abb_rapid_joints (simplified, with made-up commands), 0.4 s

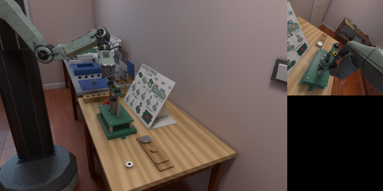R joints -71 27 88 -37 -103 66, 379 520 1012, 0 0 -100, 99 -12 0, 19, tips 19 29 149, 21 80 150, 8 54 83, -14 50 75. Torso joints 765. Base. Camera 1431 277 1397, -84 36 -40, 38 93 3
MoveAbsJ [-71.3,26.9,87.8,-37.3,-102.8,65.7], v10, fine, tool0;
g_MoveTo 18.7;
Set_thumb [18.9,29.3,148.6];
Set_index [21.2,80.3,150.1];
Set_middle [8.5,54.0,83.4];
Set_ring [-13.6,50.4,74.8];
Set_torso [764.9];
Set_base [0.0,0.0,0.0];

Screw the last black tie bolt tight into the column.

MoveAbsJ [-71.4,27.0,87.6,-37.3,-102.7,65.8], v10, fine, tool0;
g_MoveTo 5.7;
Set_thumb [-0.9,39.0,148.8];
Set_index [40.3,71.0,150.3];
Set_middle [8.5,53.9,82.7];
Set_ring [-13.5,50.3,74.0];
